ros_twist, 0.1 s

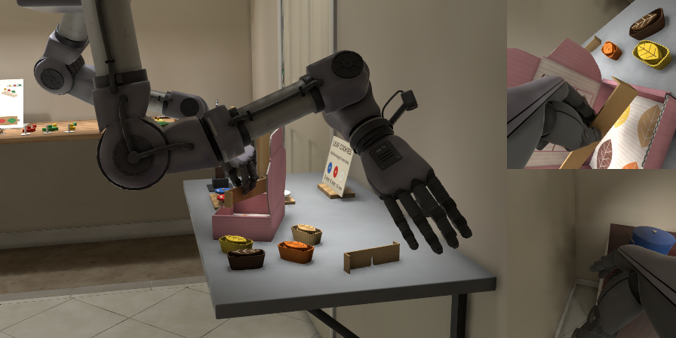R 479 -303 990, 50 -7 -86, -11 -99 2, 96, tips 15 -12 123, 26 105 124, 5 106 125, -16 106 122, -40 102 103. L 303 365 886, 25 22 -94, -67 74 0, 0, tips 15 -41 125, 21 -55 125, 5 -54 126, -12 -42 58, -27 -39 53. Base. Camera 93 -1047 1247, 16 96 -21, 98 -17 -3

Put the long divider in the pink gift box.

right_twist: {linear: {x: 0.000, y: 0.000, z: 0.000}, angular: {x: 0.00, y: 0.00, z: 0.00}}
right_gripper: {position: 0.096}
right_thumb: {thumb_x: 0.000, thumb_y: 0.000, thumb_z: 0.000}
right_index: {index_x: 0.000, index_y: 0.000, index_z: 0.000}
right_middle: {middle_x: 0.000, middle_y: 0.000, middle_z: 0.000}
right_ring: {ring_x: 0.000, ring_y: 0.000, ring_z: 0.000}
right_little: {little_x: 0.000, little_y: 0.000, little_z: 0.000}
left_twist: {linear: {x: 0.039, y: 0.003, z: -0.003}, angular: {x: 0.02, y: -0.03, z: 1.06}}
left_gripper: {position: 0.000}
left_thumb: {thumb_x: 0.000, thumb_y: 0.000, thumb_z: 0.000}
left_index: {index_x: 0.000, index_y: 0.000, index_z: 0.000}
left_middle: {middle_x: 0.000, middle_y: 0.000, middle_z: 0.000}
left_ring: {ring_x: 0.000, ring_y: 0.000, ring_z: 0.000}
left_little: {little_x: 0.000, little_y: 0.000, little_z: 0.000}
cmd_vel: {linear: {x: 0.000, y: 0.000}, angular: {z: 0.00}}
